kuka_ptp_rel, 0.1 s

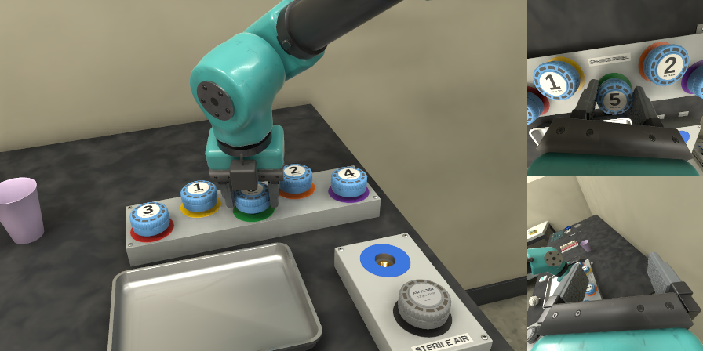R joints 0 7 142 7 -52 161, 522 -342 307, 99 -5 -15, -6 -99 -8, 94. L joints -26 65 69 -6 48 121, 720 -104 61, 1 -26 -97, -100 -2 0, 51. Camera 624 459 442, 12 -84 -53, -99 -10 -6

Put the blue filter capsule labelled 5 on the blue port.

L: PTP_REL {A1 -0.21, A2 -0.26, A3 0.87, A4 -1.32, A5 -1.21, A6 5.78}
L: GRIP(40.7)
